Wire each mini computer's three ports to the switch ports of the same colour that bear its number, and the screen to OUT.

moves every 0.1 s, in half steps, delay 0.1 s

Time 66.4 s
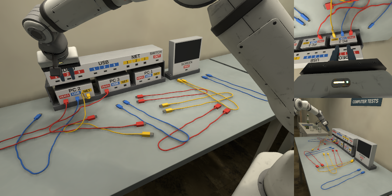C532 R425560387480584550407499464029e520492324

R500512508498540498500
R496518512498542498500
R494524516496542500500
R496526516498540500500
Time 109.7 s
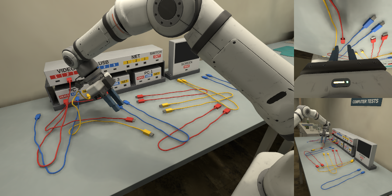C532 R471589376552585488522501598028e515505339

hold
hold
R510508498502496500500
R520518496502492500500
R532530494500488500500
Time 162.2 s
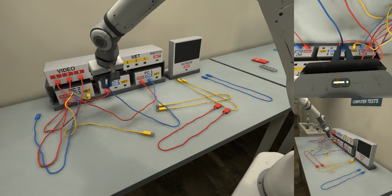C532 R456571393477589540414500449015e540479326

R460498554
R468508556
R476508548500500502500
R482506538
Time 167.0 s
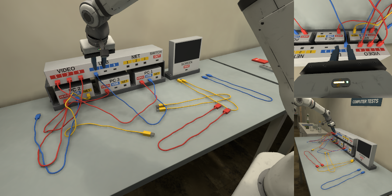C532 R451559408475588540415500447025e538483332

R572524506502460502500
R576526500502458502500
R578528494502458500500
R580528490502458500500
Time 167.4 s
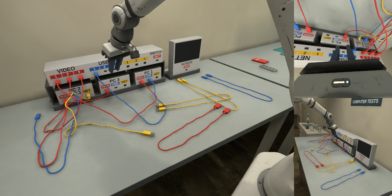C532 R465564409463587532433500425022e549477331

R580528488502460502500
R582528486502460502500
R582526484500458502500
R582526482500458502500
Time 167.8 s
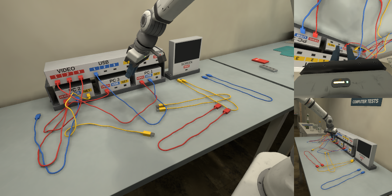C532 R482570406455586522456500410022e559473330

R584528478500458502500
R588528474502458502500
R590528468500458500500
R592528460500460500500
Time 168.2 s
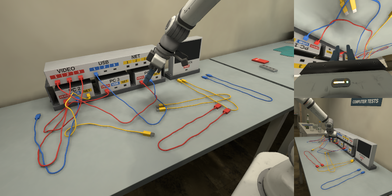C532 R499575402449585508484500401022e566472331

R588532454500464502500
R578540452500468502500
R554546464500476500500
R526546480500486498500
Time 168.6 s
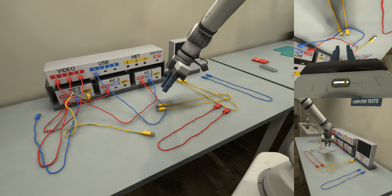C532 R516582393447584495509500400022e572471331

R506534492
R500518498
R500506500500500500500
hold
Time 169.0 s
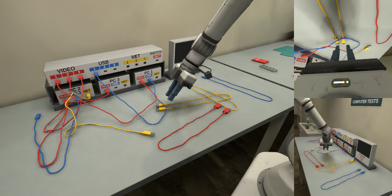C532 R519589390448585492515500401022e571472334

R500500500
hold
hold
R490508496
R478516494
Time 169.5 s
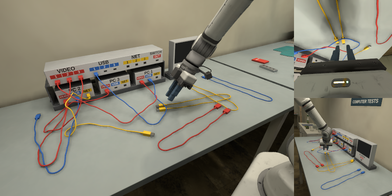C532 R519589390447585492515500401022e571472334

R466528490
R462532490
R470534490
R482534496
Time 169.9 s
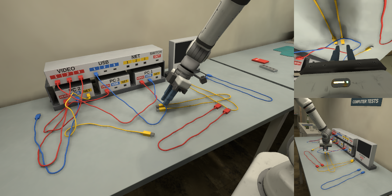C532 R513594388448585492515500401022e568474337

R498530500
R506524502
R514516504
R516510504
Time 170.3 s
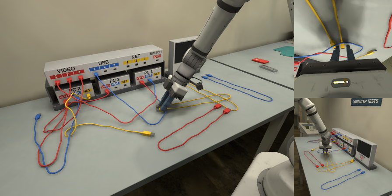C532 R512600388448585492515500401022e565476341

hold
R504504500
hold
R500502500500500500490
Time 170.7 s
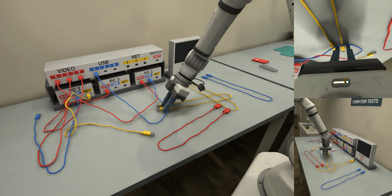C532 R514601389447585492515500401022e566477342

R500502500500500500490
R500502500498500500490
R500502498498500498491
R500502498500500498493
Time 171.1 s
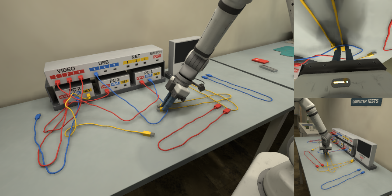C532 R514601389447585492515500401014e566477343

R500502498500500500493
R500502498500500500494
hold
hold
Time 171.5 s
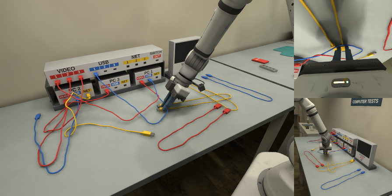C532 R514601389447585492515500401013e566477342

hold
hold
R500484498
R500466494500504498500
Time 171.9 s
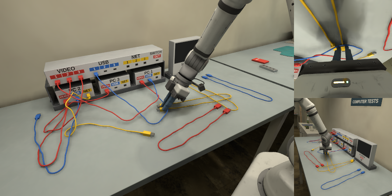C532 R514601389448585493515501401013e566477342

R502450480500514494500
R504448462500524488500
R504458450500530484500
R504472444500532480500
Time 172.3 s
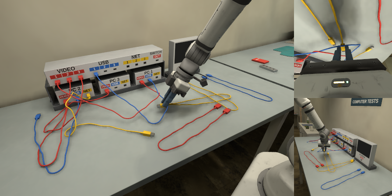C532 R514593385451587497506500400013e569472332

R504484444498534480500
R504488444498536480500
R500488450496538484500
R494488460496538486500
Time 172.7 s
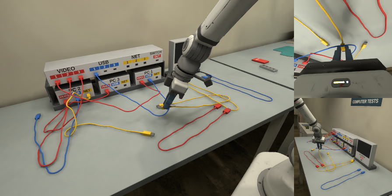C532 R515589374463593507483500401013e572467317

R486490474494540490500
R480492488494540494500
R472492504496542498500
R462492522500542502500
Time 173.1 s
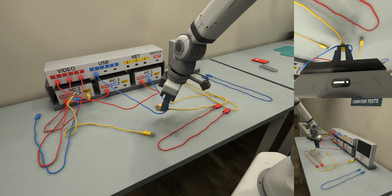C532 R512587369473595513458500409013e572466312

R452492542504540508500
R446494558508540510500
R442494568510538512500
R436494576514536514500
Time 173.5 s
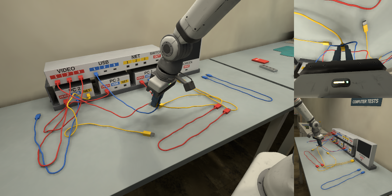C532 R503585376474594523434500425013e567468315

R436494580516536514500
R436496582516536514500
R438500582516532512500
R442508580514528510500
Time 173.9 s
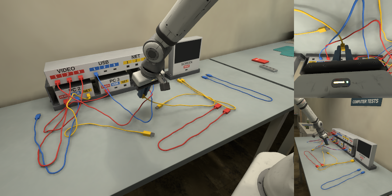C532 R491584392474589538418500443013e558471323

R452518574510520506500
R460528566506512504500
R470532560
R474530554
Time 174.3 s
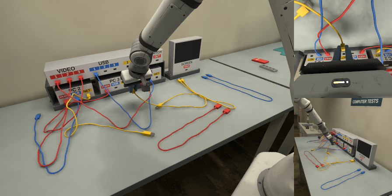C532 R481588408476584548410500456013e547478332

R478520546
R482510536
R490502520
R496498510
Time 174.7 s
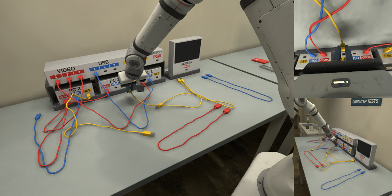C532 R476592417476584548410500456013e541484339

hold
hold
hold
hold
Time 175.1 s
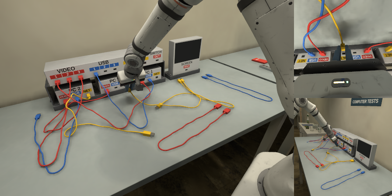C532 R475592418476584549410500456013e541485340

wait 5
R496500510500502500500
R492500520498502498500
R488502526496502498500
R488500526496500498500
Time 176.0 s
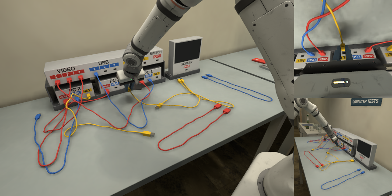C532 R474592421477585548410500457013e540486341

R490500524
R490500520500500500500
R490500518
R490500518504500502500
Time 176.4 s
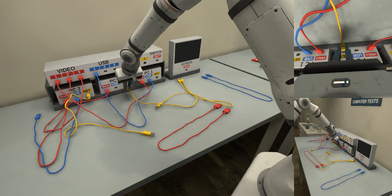C532 R472592425478586547410500457013e538488344

R490502520
R490504522506500504500
R486504528
R484506530506500504500
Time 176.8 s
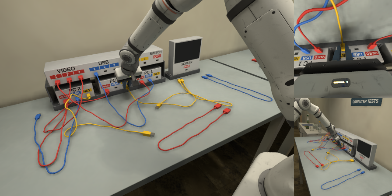C532 R471592427478585548410500457013e538490345

R486506530506500504500
hold
R492504516504500502500
R496504510502500500500
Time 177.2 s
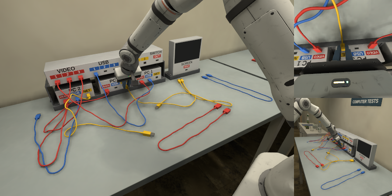C532 R471592428477585548410500457013e537490346

R498502504500500500500
R500500498498500500500
R502500498
hold
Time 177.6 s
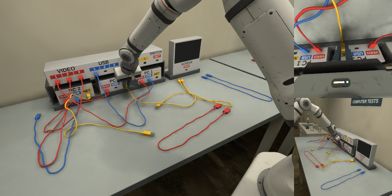C532 R471592428478585547409500457013e537490346

hold
R498502502502500500500
R496504508504500502500
R492506516506500504500
R490508522508500504500
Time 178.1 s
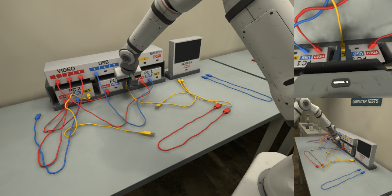C532 R471592428478585548410500457013e537490346

R486510528510500504500
R484512532510500506500
R484512534
R484512532
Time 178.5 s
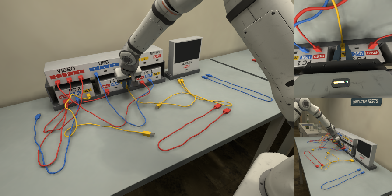C532 R471592428477584550410500457013e537490346

R488510524502500502500
R494508516500500500500
R498504508496500498500
R500502502494500498500
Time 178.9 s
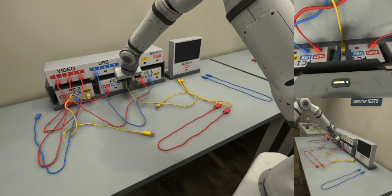C532 R471592428477584549410500457013e537490346

R502502500
hold
R502504500500500498500
hold
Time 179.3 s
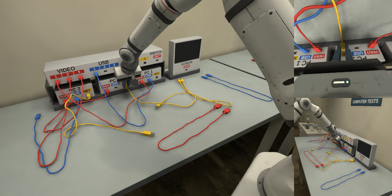C532 R471592428477585547410499457013e538490346

hold
R502504500498500498510
hold
R500502500
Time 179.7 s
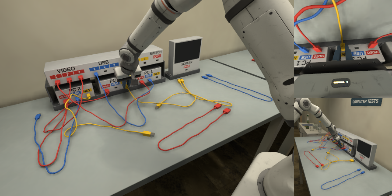C532 R471592428478585547410500457015e537490346

hold
R500496498
R506488490
R512474480
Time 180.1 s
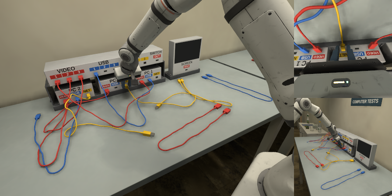C532 R471593428478586546410500457023e537490346

R526456470
R540448468
R562452484498502500500
R580466506496502498477
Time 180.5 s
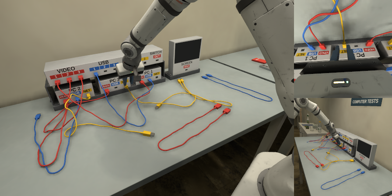C532 R476585423478586547410500457023e543484340

R592482530496500498500
R596492542496500496500
R598496550496500498500
R598498550494500498500
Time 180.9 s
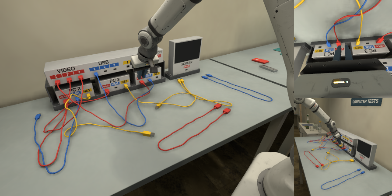C532 R493580427479587545410500457006e553479339

R598498550496500498500
R598496550496500496500
R598498552496500496500
R598498552496500498500
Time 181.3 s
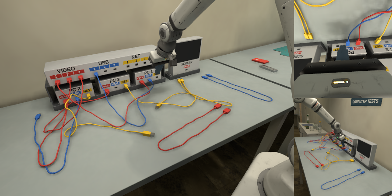C532 R513580436480589542410500457000e561478343

R598500550496500498500
R596500548496500496500
R586512546496500496500
R572526542
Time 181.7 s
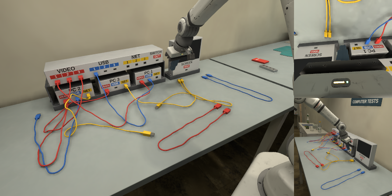C532 R533580446481590539410500457000e568479348

R544534530
R520532516
R502522504
R500510502
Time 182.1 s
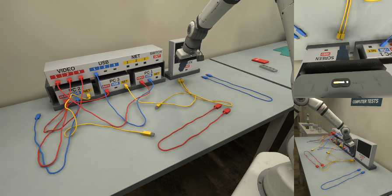C532 R543586452482591538410500457000e571483354

R500502500
hold
R500500500498500500500
R500500500
hold
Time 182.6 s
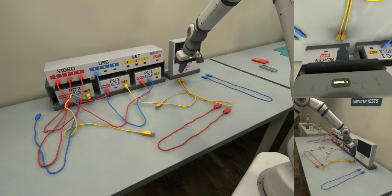C532 R543587453482591537410500457000e571483355

hold
R496510504
R492524508
R488538512
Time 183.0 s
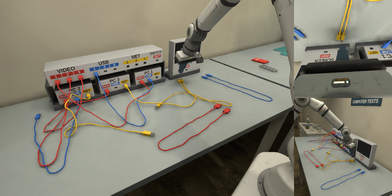C532 R542588453482591537410500457000e571484356

R488542512
R492540508
R496534504
R498526500
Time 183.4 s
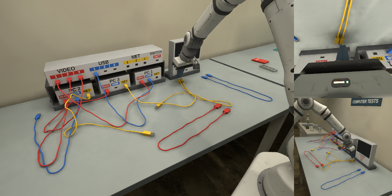C532 R540596455482591537410500457000e569488360

R500522498
R500514498
R500506500500500498500
hold
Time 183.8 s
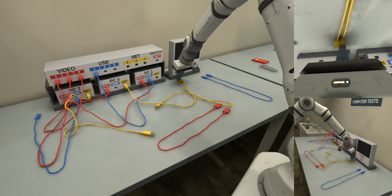C532 R540599455482591537410500457000e568489362

hold
hold
R492506490
R482506480
R470506468
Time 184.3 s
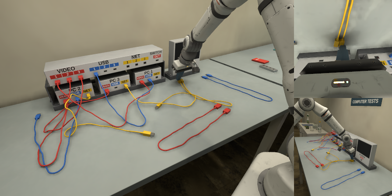C532 R540599455483591538410501457000e568489362

R464506464
R468506466
R474504470
R484490482
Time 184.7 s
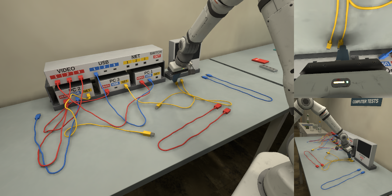C532 R534599449483591538410501457000e565487359

R494472488498504502521
R504456486502516502500
R510454476504528502500
R510464468506534502500
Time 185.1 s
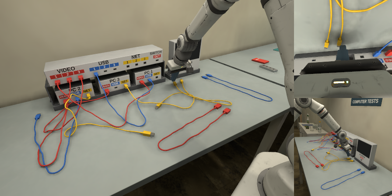C532 R532595446484591538408500461000e565484354

R510478468506534502500
R510488476504526502500
R506494484502518502500
R504498492500510500500
